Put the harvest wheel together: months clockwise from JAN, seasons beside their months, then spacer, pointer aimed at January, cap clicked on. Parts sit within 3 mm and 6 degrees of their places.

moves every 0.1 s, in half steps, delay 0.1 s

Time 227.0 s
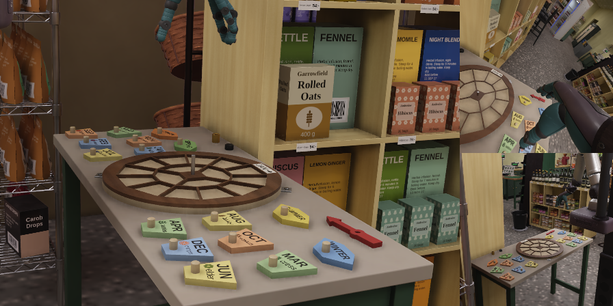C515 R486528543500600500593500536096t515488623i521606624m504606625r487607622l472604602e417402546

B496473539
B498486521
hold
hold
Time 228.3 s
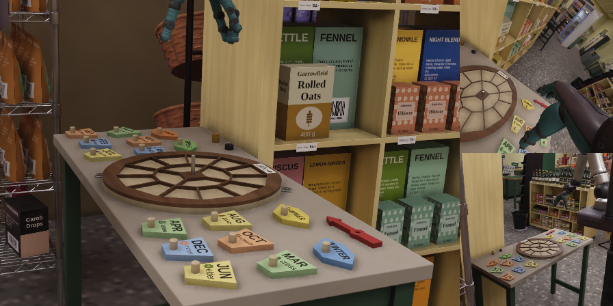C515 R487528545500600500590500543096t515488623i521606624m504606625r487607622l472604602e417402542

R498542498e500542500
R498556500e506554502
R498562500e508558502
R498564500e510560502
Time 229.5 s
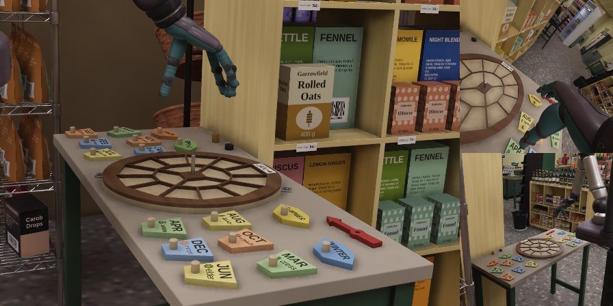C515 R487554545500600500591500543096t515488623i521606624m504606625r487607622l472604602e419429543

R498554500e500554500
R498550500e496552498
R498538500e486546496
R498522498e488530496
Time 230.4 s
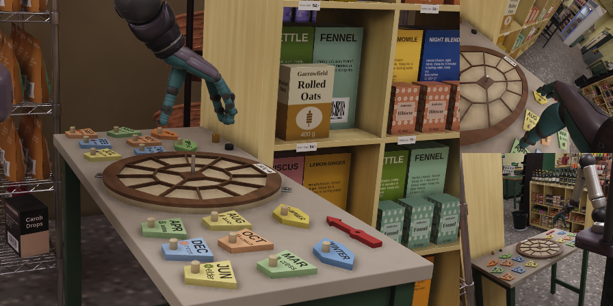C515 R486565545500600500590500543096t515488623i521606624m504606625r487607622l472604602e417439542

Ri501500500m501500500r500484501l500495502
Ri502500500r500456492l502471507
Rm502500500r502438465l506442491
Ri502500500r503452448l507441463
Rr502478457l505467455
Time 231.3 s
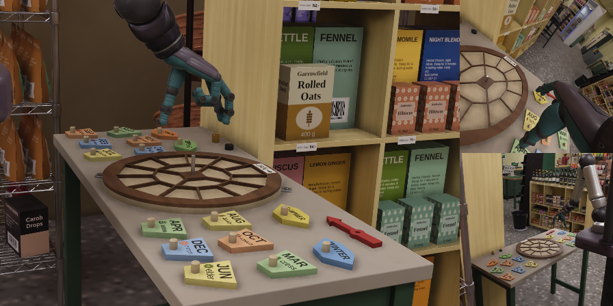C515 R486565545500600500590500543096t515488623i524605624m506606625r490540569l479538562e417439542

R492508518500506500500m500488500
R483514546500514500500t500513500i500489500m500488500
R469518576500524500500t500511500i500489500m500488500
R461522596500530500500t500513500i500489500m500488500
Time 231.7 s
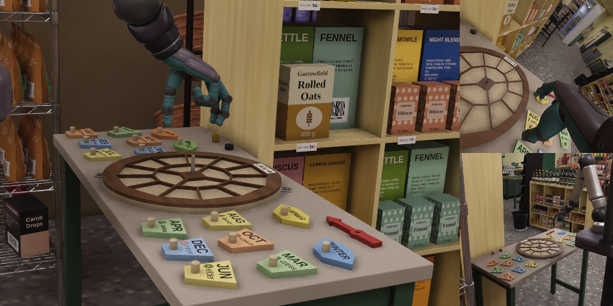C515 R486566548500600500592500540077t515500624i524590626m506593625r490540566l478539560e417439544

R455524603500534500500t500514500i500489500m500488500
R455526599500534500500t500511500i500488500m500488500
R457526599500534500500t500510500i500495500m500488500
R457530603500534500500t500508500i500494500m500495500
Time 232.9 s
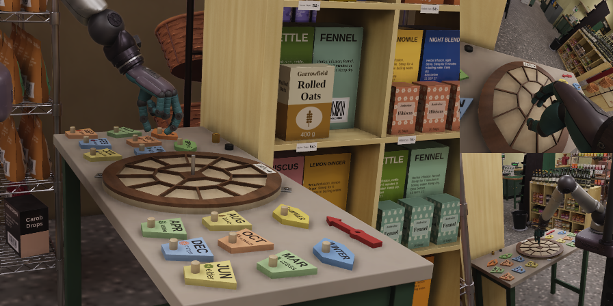C515 R464584606500600500597500476032t515523624i524570626m506570625r490540566l479539560e374470604

R436548653500548500500
R442540637500544500500
R451534613500536500500
R467526574500526500500
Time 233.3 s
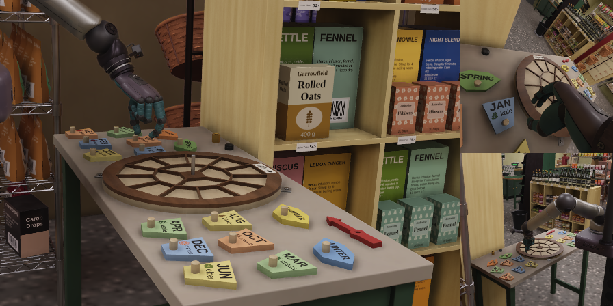C515 R454592631500600500587499451031t515524624i524570626m506570625r490540566l479539560e362490612

R483518542
R492510516
R498504504502502502500
hold
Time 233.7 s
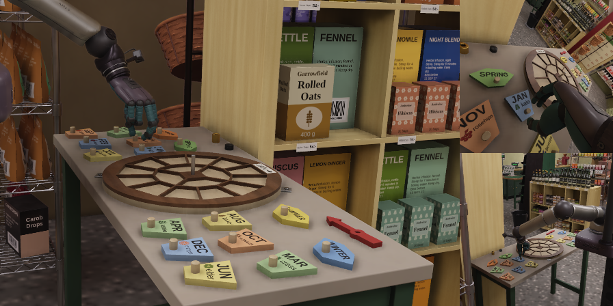C515 R450596641501600499581499441031t515524624i524570626m506570625r490540566l479539560e362498615

R500500498
R498500498
hold
hold
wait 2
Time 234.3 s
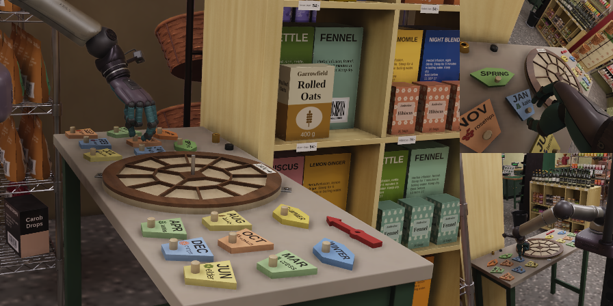C515 R449597641500600500581500441031t515524624i524570626m506570625r490540566l479539560e362498615

hold
R500496496
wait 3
Rt500501500i500498500m500499500
R502502496t500504500i500494500m500495500
R506508494500502500500
R508516494t500504500i500494500m500495500
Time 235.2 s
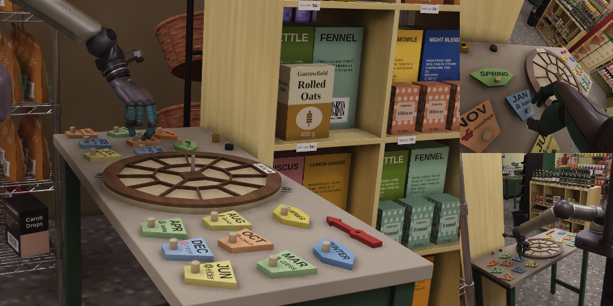C515 R450597641500600500581500441028t515525624i524568626m506568625r490540566l479539560e362497615

R508524494t500504500i500494500m500495500
R504528496t500504500i500494500m500495500
R502530496t500504500i500493500m500495500
R500524498t500504500i500493500m500495500
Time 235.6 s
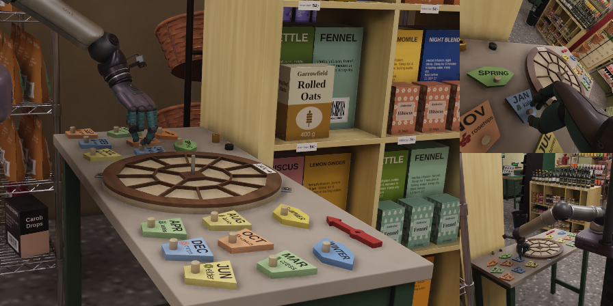C515 R451600641500600500580500440016t515530624i524560626m506562625r490540566l479539560e364500616

R500516498t500504500m500495500
R500508498t500504500i500500499m500495500
Rt500499500m500495500
Rt500502499i499496499m500499499
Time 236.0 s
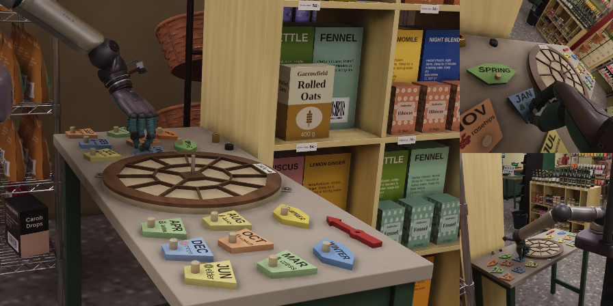C515 R451603641500600500580500440007t515533625i524555626m506556626r490540566l479539560e364502616

Rt500507498i499494499m500498498r500500499l500500499
Rt501512496i498492498m500497497r500500497l500500497
Rt501512497m500496498l501500497
R498494498t501513496r500500497
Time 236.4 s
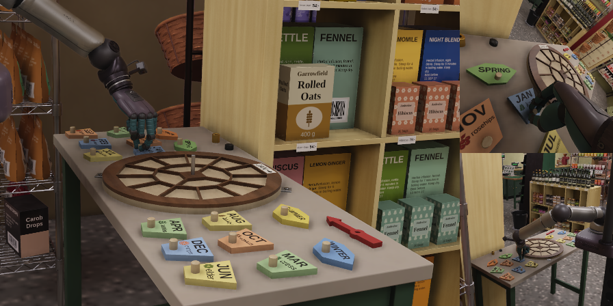C515 R451604641500600500580500440006t515534624i524553626m506555625r490540565l479539558e365502616

R500484496t501512497i499493498r500500497l501501497
R508462490
R522434480502498498500r500500497
R550420461502498496500m500495498r500501497l500500498
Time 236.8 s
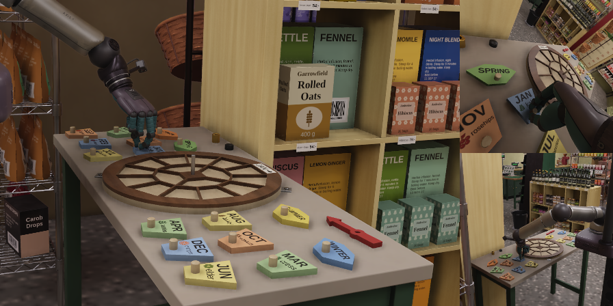C515 R451602640500600500580500440005t515535624i525553626m506555625r490540561l479540555e364501616

R581420435502496494500t501507498i498495498m500497499l500500498
R611440413502494492500t501508497m500496498r500501497
R629464398504492490500t501510497i498494498l500501498
R635484392504492488500t502511496i498493497m499495497r500501498
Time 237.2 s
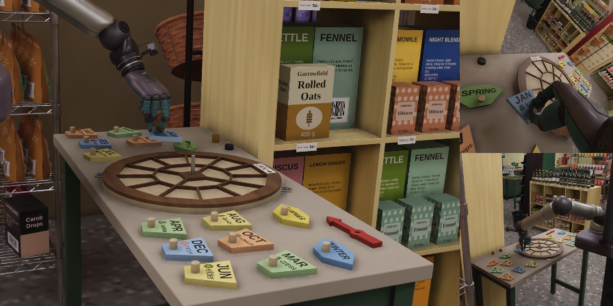C515 R463590632502600501581499442005t515535624i524553626m506556625r490541558l479540553e368491614

R637494388504492488500
R637502388504492488500m500495498r499502499l500501500
R637510388504492488500l500501500
R625518398504492488500
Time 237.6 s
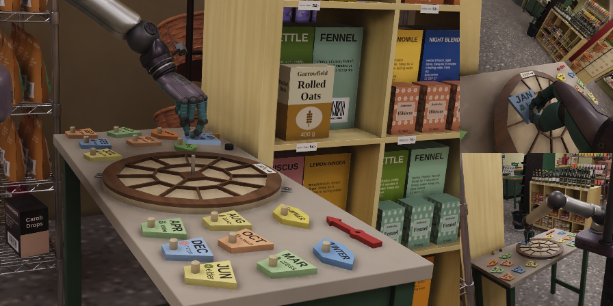C515 R488588613509600504584495446004t515535624i524553626m506555625r490543556l478541551e389488614

R605526415504494490500
R573532439
R542532463502498496500
R518526484
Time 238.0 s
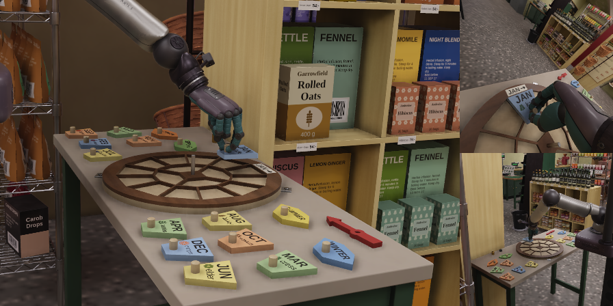C515 R504592600513599506585492449004t516535624i524553626m507555625r489543556l478542551e402489613

R506518494
hold
R500504498
hold
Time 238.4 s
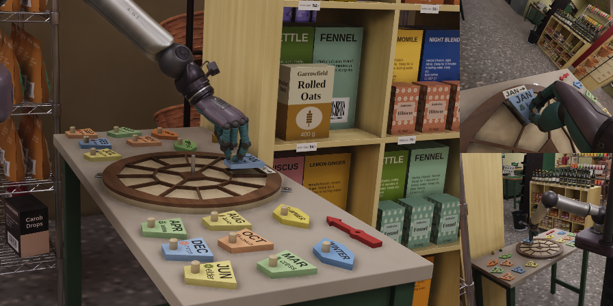C515 R506596599514599506586491449004t516535624i524553626m507555625r489543556l478542551e405492613

hold
hold
R498504498502500494500
R498510498504500490500
R498514498504500490500
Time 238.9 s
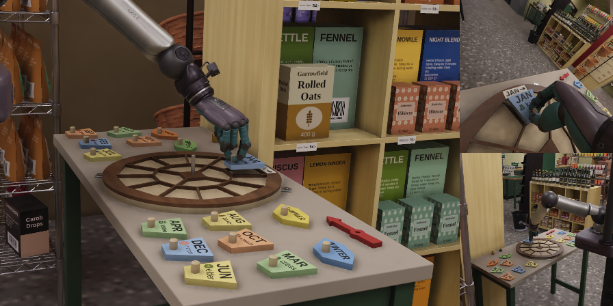C515 R506596599515599506586491449004t516535624i524553626m507555625r489543556l478542551e405493613

R498514498
R498510498
R496508496
R498508496496502508500t501510497i497492497m499496498
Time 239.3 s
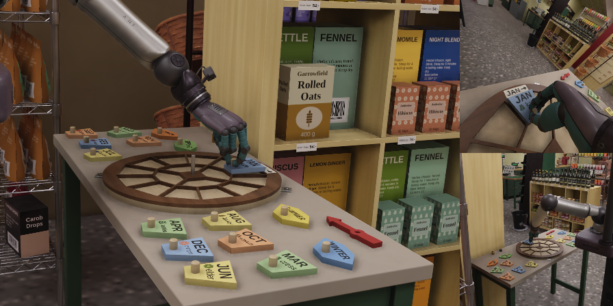C515 R506598599519598508585488449004t516535624i525553626m507555625r489543556l478542551e403496615

R502512498492502516500
R504512498492500518500
R502512498492500514500
R500512496
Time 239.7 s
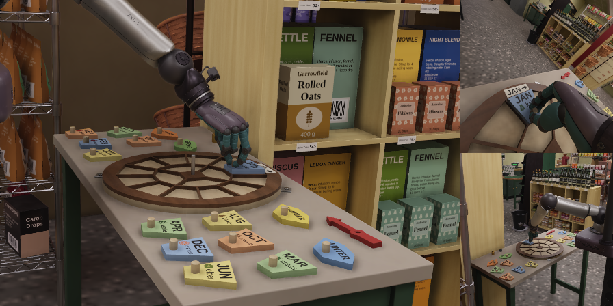C515 R507599599513599505586491449004t515536623i524554626m506556625r489543556l478542551e406495614

hold
hold
hold
hold
R496508496
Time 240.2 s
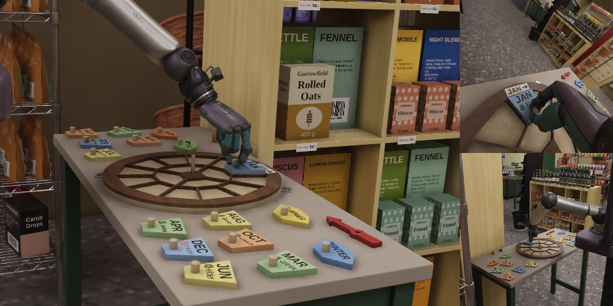C515 R507599599510599504586493449004t515536623i524554626m506556625r489543556l478542551e408494613

R496504496
R496498496t502509498i498490496
R498492496
R498486496
R498484496
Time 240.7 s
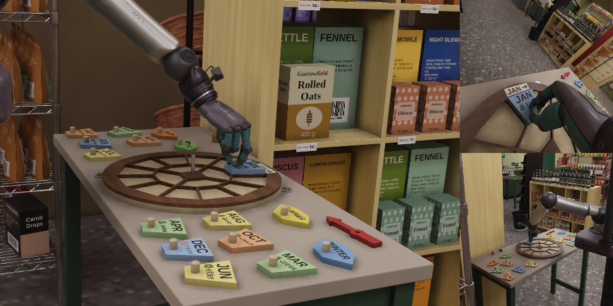C515 R507598599510599503586493449004t515535624i524553626m506555625r489543556l478542551e408494613

R498484498
R498488498
hold
hold
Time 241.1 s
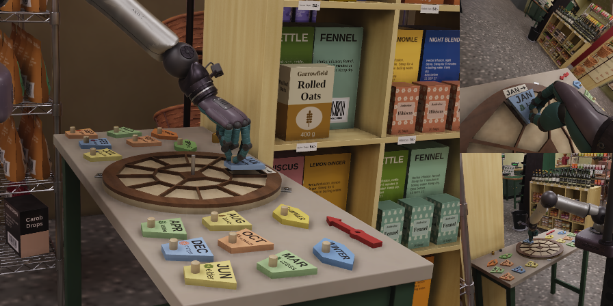C515 R507596599510599503586493449004t515535624i524552625m506555625r489543556l478542551e407492612

hold
hold
R500502498506500496500
R498504496510500490500
R498506496510500488500
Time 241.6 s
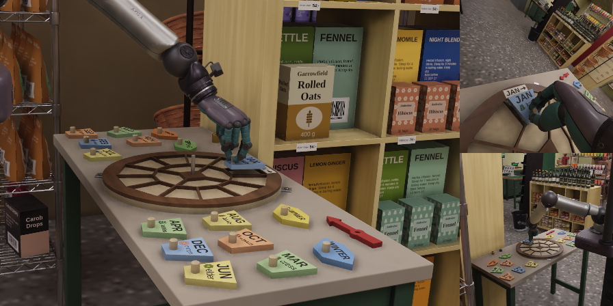C515 R507596599511599504586493449004t515535624i524552625m506555625r489543556l478542551e407492612

R496508496510500490500
R498510496506498492500
R498514494
R496512496502500498500i498492497m500497499
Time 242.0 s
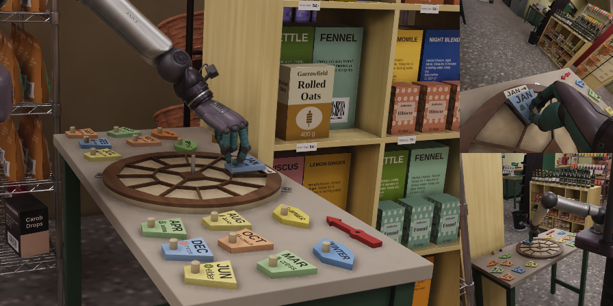C515 R507598599516598509586490449004t515535624i524552625m506555625r489543556l478542551e406493613

R496508496
R498510498496500508500
R500512500492500516500
R502512500492500518500
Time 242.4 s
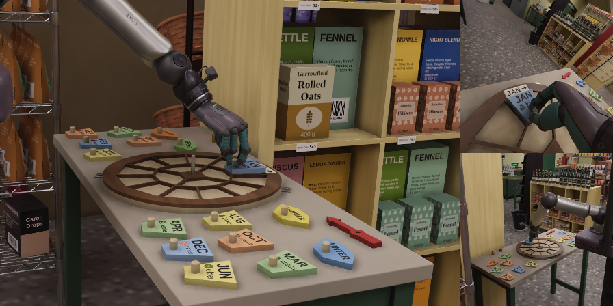C515 R506599599515598508586491449004t516536624i525553626m506556625r489543556l478542551e406494613

R504504500494500514500i497490496m500494498
hold
hold
hold
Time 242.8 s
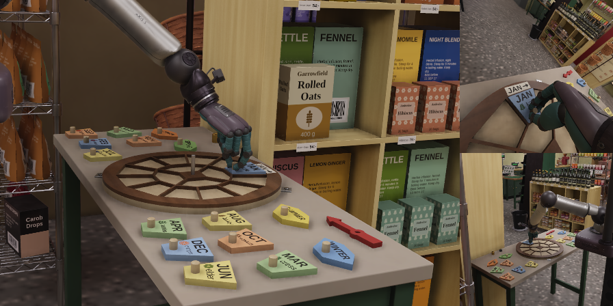C515 R507600599508600505586496449004t516535624i525552626m506555625r489543556l478542551e410493612

hold
R498502498t501505498i498495498m500498499
R498504498t500501500i500499500m500499500
R498502498t500498500i500502500m500502500
R498498498t500496500i500504500m500505500
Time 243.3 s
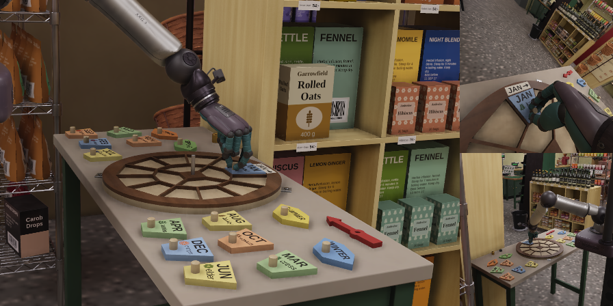C515 R507600599508600505586496449005t516535624i525553626m506556625r489543556l478542551e410493612

R498490498t500489500i501516500m500512500r500499502l500499501
R496476498t500484500i499521500m500516500r501497503l500500503
R484452506500500500500t500490500i498515499m500512500r500499505l500499503
R464432518t499498500i498504499m500504500r500499503l501498506
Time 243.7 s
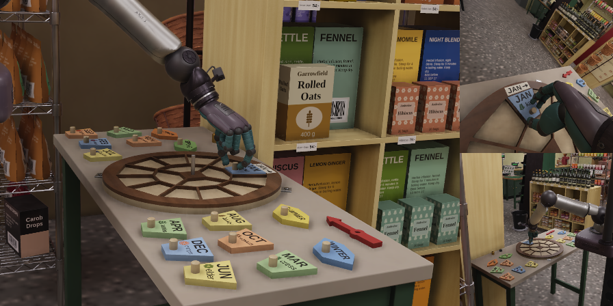C515 R506597599507600505586496449036t516521624i524573626m506571625r490541559l478541553e409491611

R428434541498498502500i499497499r500500502
R397446557498496504500i500497500r500501504l500500503
R373468572r500501504l500500502
R361484578498496504500t500501500
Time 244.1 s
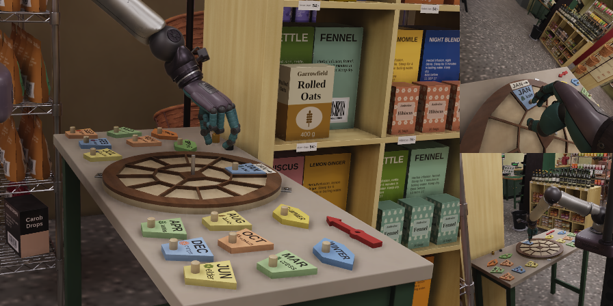C515 R495589606506600504587497451033t515523624i524570625m506571625r490541563l478540558e399485612

R355494582498496504500r500500502
R353498582498494504500r500499501
R353498582498494504500l501500501
R351500582498494504500
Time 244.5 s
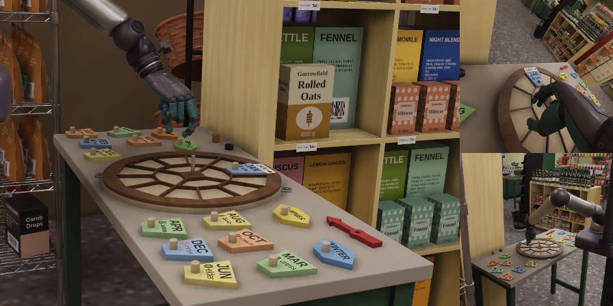C515 R468588621504600504588498453032t515524624i524570625m506571625r490541565l478539559e371484612

R351498584496496504500r500499501
R353498584496496502500
R353500584498494502500
R353504582498494504500
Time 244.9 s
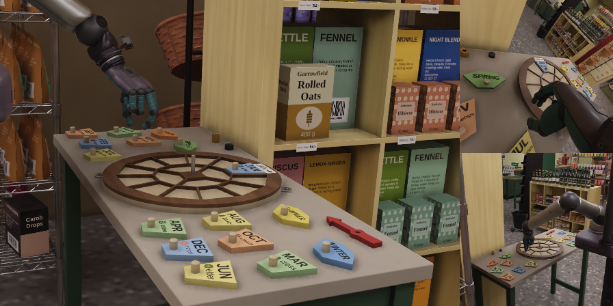C515 R447588634503600502589498455032t515524624i524570625m506571625r490540566l479539560e357486609

R353510582498494504500
R359520580498496504500
R377530568498496504500e448542489
R403538553
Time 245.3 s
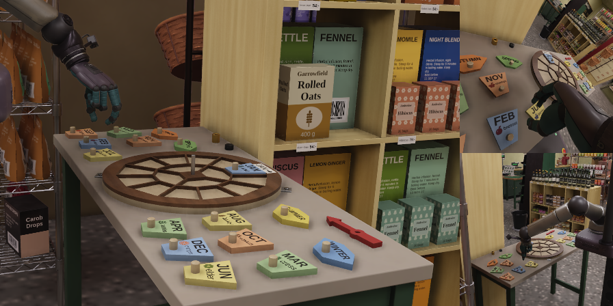C515 R424590647501600501591499458032t515524624i524570625m506571625r490540566l479539560e344489605

R438538533
R468536516
R488526504
R496516500
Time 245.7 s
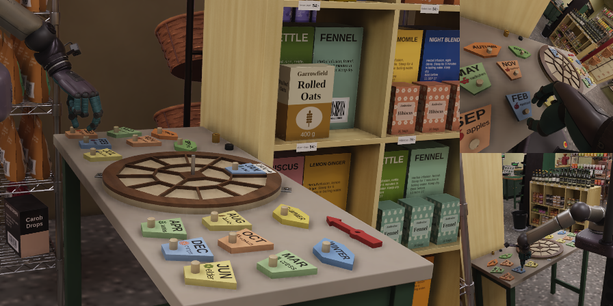C515 R413596653500600500591500459032t515524624i524570625m506571625r490540566l479539560e339495604

hold
R502502500
hold
R502500498
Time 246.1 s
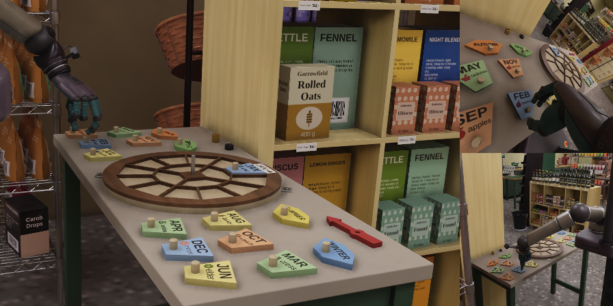C515 R413597653500600500591500459032t515524624i524570625m506571625r490540566l479539560e339497605

hold
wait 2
R502502502t500505500i500496500m501495500
R504506504
R506512506t500505500i500495500m500495500
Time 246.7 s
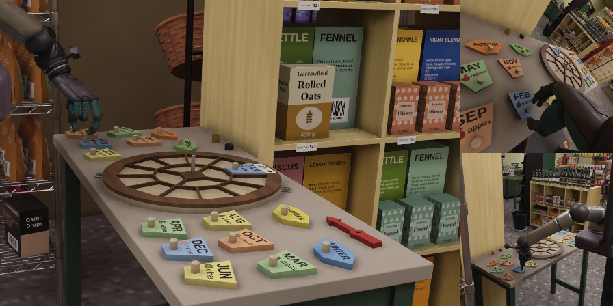C515 R413598653500600500591500459030t515524624i524569625m506570625r490540566l479539560e340497605

R504516504t500504500i500495500m500495500
R502518502500500502500t500504500i500495500m500495500
R500520500t500504500i500495500m500495500
R500516498t500504500i500495500m500495500
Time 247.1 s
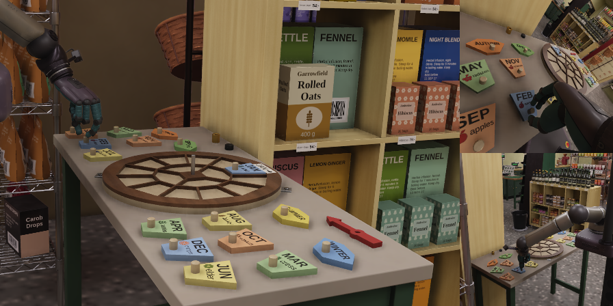C515 R414600654500600500591500459017t515530624i524563625m506563625r490540566l479539560e341499606

R500512498t500504500i500495500m500495500
Rt500504500i500495500m500501500
Rt500505500i500495500
Rt500503499i500499499m500498499
